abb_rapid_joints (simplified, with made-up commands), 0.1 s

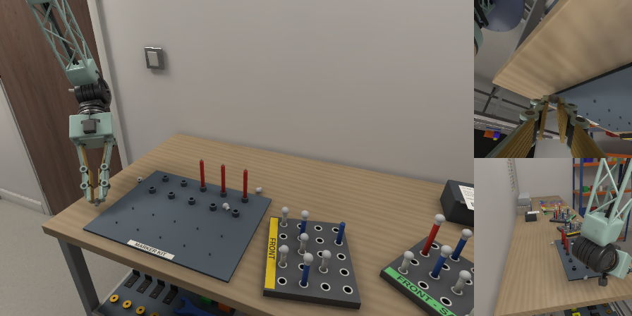R joints -34 38 128 -44 61 -12, 496 72 52, -6 -78 -63, 100 -8 0, 17. Torso joints 77. Base. Camera 639 -702 547, 30 82 -48, 94 -33 1
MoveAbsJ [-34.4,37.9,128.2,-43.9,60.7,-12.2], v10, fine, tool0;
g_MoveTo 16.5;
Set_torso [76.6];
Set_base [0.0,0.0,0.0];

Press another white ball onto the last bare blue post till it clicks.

MoveAbsJ [-29.9,34.9,126.5,-44.6,60.4,-16.5], v300, fine, tool0;
g_MoveTo 0.0;
Set_base [0.1,-0.1,0.0];
